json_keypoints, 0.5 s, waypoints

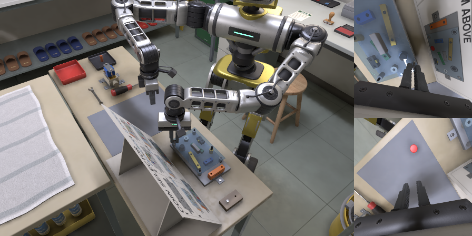R 372 -251 96, 0 0 -100, 78 63 0, 18. L 477 -93 51, 0 0 -100, 50 -87 0, 8. Base. Camera 1008 202 803, -61 -33 -73, -47 88 0
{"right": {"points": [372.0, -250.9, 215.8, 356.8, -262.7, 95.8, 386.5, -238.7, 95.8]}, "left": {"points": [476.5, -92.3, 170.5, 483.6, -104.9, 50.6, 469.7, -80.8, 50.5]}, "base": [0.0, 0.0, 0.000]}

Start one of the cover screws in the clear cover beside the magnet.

{"right": {"points": [372.5, -251.0, 215.6, 357.2, -262.8, 95.7, 387.0, -238.8, 95.6]}, "left": {"points": [476.8, -92.3, 166.5, 486.8, -110.7, 46.5, 466.0, -73.3, 46.6]}, "base": [-0.1, 0.1, 0.000]}
